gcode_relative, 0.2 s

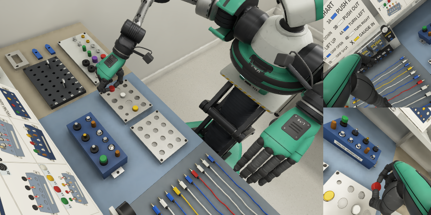R 537 -301 96, -1 0 -100, 100 1 -1, 8, tips 18 31 106, 18 63 108, 6 45 63, -10 42 56, -22 41 51. L 475 181 297, 0 0 -100, -100 0 0, 96, tips 15 12 123, 21 -106 124, 4 -106 125, -13 -107 122, -28 -104 102. Base. Camera 815 157 727, -47 -37 -80, -74 66 13

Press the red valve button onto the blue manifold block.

T1 G91 G1 X34.9 Y30.9 Z1.1 A0.0 B0.0 C0.0 S0.0
